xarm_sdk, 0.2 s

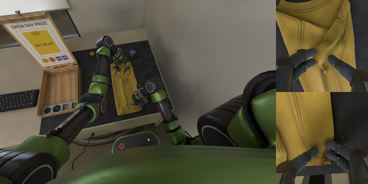R 359 -80 21, 1 0 -100, 0 -100 0, 13, tips 0 -15 145, 12 15 147, -12 15 146. L 629 -12 62, 0 0 -100, -29 -96 0, 22, tips 0 20 146, 12 -19 147, -12 -19 147. Base. Head -12 64. Camera 94 -14 758, 43 -9 -90, -21 -98 0
right.set_servo_cartesian([358.9, -79.7, 21.0, -179.9, -0.4, 0.1])
right.set_gripper_position(87)
right.move_thumb(0.0, -15.4, 145.4)
right.move_index(11.5, 14.7, 146.5)
right.move_middle(-11.5, 14.6, 146.4)
left.set_servo_cartesian([629.1, -11.6, 62.4, 179.9, 0.2, -16.7])
left.set_gripper_position(147)
left.move_thumb(0.0, 19.8, 145.6)
left.move_index(11.5, -18.9, 146.8)
left.move_middle(-11.5, -19.2, 146.7)
base.move(0.0, 0.0, 0.0)
head.move(-12.2, 63.9)

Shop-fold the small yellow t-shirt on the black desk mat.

right.set_servo_cartesian([358.9, -79.8, 20.7, -179.9, -0.3, 0.1])
right.set_gripper_position(85)
right.move_thumb(0.0, -15.2, 145.3)
right.move_index(11.5, 14.3, 147.2)
right.move_middle(-11.5, 14.9, 146.5)
left.set_servo_cartesian([632.3, -11.3, 52.6, 180.0, -0.3, -19.2])
left.set_gripper_position(149)
left.move_thumb(0.0, 19.9, 146.0)
left.move_index(11.5, -19.3, 147.1)
left.move_middle(-11.5, -19.2, 146.8)
base.move(0.1, -0.1, 0.0)
